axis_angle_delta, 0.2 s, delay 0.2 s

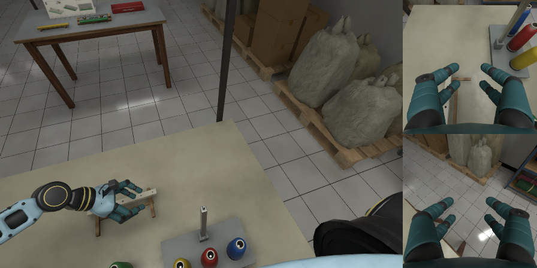R 181 -612 394, 46 -59 -66, -79 -62 0, 55, tips 19 -36 131, 19 36 131, -19 36 131, -19 -36 131. L 400 87 177, -2 -69 -72, -100 3 0, 37, tips 19 26 131, 19 -26 131, -19 -26 131, -19 26 131. Base. Camera 123 -27 783, 59 -22 -78, -35 -94 0

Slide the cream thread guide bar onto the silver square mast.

right position: 0.0 0.0 0.0; rotation: -0.87 -0.37 -0.32 0.1; gripper: 5.6; thumb: 0.0 0.0 0.0; index: 0.0 0.0 0.0; middle: 0.0 0.0 0.0; ring: 0.0 0.0 0.0
left position: 6.6 7.8 -7.1; rotation: 0.67 0.04 0.75 0.7; gripper: 3.7; thumb: 0.0 0.0 0.0; index: 0.0 0.0 0.0; middle: 0.0 0.0 0.0; ring: 0.0 0.1 0.0
